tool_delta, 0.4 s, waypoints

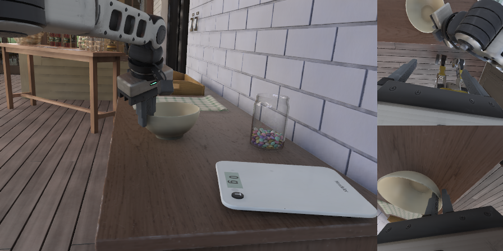R -86 178 690, -3 91 40, -70 27 -67, 10. L -175 -20 651, 0 100 0, 1 0 -100, 110. Camera 232, 2 26 96, 100 -6 0

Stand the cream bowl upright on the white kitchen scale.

R496494483501500500490
